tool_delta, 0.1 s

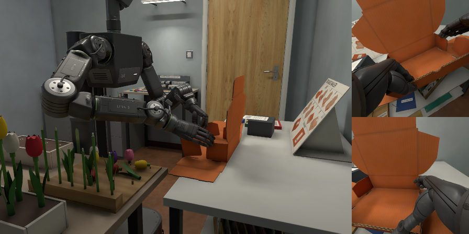R 82 292 904, 45 70 56, 82 -7 -56, 81, tips 15 -27 93, 18 103 95, 3 103 97, -11 103 93, -24 99 77. L 99 309 1068, -11 93 -35, -92 4 38, 0, tips 12 -30 105, 18 -40 105, 4 -42 103, -10 -42 102, -23 -41 92. Base. Camera 413, 0 23 97, 100 0 0

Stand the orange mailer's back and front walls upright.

R496500506495502494500t497502501i500500500m489506496r510489504l500501499 L500500500500501500500t503479492i499505498m499502500r500503499l498501500 B500500500
